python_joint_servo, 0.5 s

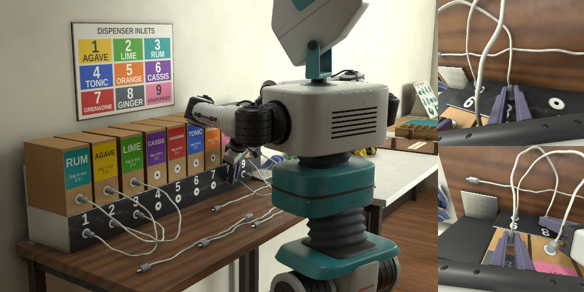R joints 101 34 -104 79 -95 63 -153, 655 -192 1007, 43 7 -90, -34 94 -9, 16. L joints 90 -3 -111 65 -109 51 -75, 619 -96 902, 49 -19 -85, -32 87 -38, 16. Torso joints 397. Base. Camera -1018 1056 1451, 81 -54 -21, -56 -83 -1
right.servo_j([1.759, 0.597, -1.813, 1.378, -1.666, 1.107, -2.678])
right.gripper.move(0.016)
left.servo_j([1.578, -0.055, -1.944, 1.129, -1.895, 0.886, -1.309])
left.gripper.move(0.016)
torso.move(0.397)
base.move(0.000, 0.000, 0.000)

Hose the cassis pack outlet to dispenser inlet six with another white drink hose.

right.servo_j([1.765, 0.605, -1.813, 1.392, -1.667, 1.112, -2.672])
right.gripper.move(0.030)
left.servo_j([1.588, -0.046, -1.941, 1.153, -1.892, 0.895, -1.301])
left.gripper.move(0.030)
